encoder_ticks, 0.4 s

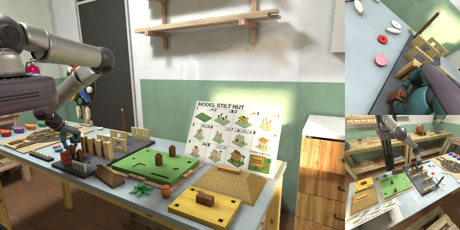R joints -3 101 51 100 35 -75 -50, 404 293 51, 0 0 -100, 100 -3 0, 9, tips 15 28 124, 16 61 125, 6 44 69, -10 40 61, -21 39 55. Torso joints 967. Base. Camera -244 -718 455, 82 53 -23, 54 -84 -4
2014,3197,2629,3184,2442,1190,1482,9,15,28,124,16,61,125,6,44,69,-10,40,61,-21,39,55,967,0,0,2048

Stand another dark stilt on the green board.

2100,3073,2686,3302,2519,1178,1425,0,17,46,119,18,44,119,6,44,65,-10,41,57,-21,39,53,964,0,0,2048
